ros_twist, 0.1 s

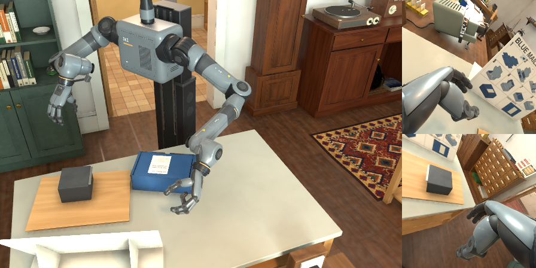R 501 -63 993, -16 -8 -98, 98 12 -17, 71, tips 17 3 124, 28 90 125, 6 90 125, -16 90 121. L 562 563 929, 76 -55 -34, -37 -80 48, 44, tips 17 -16 124, 26 -77 125, 6 -77 125, -13 -40 67. Base. Camera 1208 1163 1829, -65 -49 -58, -60 80 1

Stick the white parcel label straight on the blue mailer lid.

right_twist: {linear: {x: -0.002, y: 0.009, z: -0.002}, angular: {x: 0.00, y: 0.00, z: 0.00}}
right_gripper: {position: 0.071}
right_thumb: {thumb_x: 0.000, thumb_y: 0.000, thumb_z: 0.000}
right_index: {index_x: 0.000, index_y: 0.000, index_z: 0.000}
right_middle: {middle_x: 0.000, middle_y: 0.000, middle_z: 0.000}
right_ring: {ring_x: 0.000, ring_y: 0.000, ring_z: 0.000}
left_twist: {linear: {x: -0.064, y: 0.056, z: 0.000}, angular: {x: 0.00, y: 0.00, z: 0.10}}
left_gripper: {position: 0.044}
left_thumb: {thumb_x: 0.000, thumb_y: 0.000, thumb_z: 0.000}
left_index: {index_x: 0.000, index_y: 0.000, index_z: 0.000}
left_middle: {middle_x: 0.000, middle_y: 0.000, middle_z: 0.000}
left_ring: {ring_x: 0.000, ring_y: 0.000, ring_z: 0.000}
cmd_vel: {linear: {x: 0.000, y: 0.000}, angular: {z: -0.09}}
